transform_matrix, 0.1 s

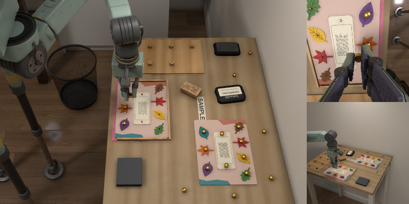R 538 -52 77, 1 -1 -100, -100 5 -1, 10. Base. Camera 602 -820 1016, 0 61 -79, 100 0 0
matrix: -0.050 -0.999 0.010 0.538 -0.999 0.049 -0.007 -0.052 0.007 -0.011 -1.000 0.077; gripper: 0.010
base: 0.000 0.000 0.000

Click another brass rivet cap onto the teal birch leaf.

matrix: -0.050 -0.999 0.002 0.522 -0.999 0.050 0.001 -0.006 -0.001 -0.002 -1.000 0.066; gripper: 0.000
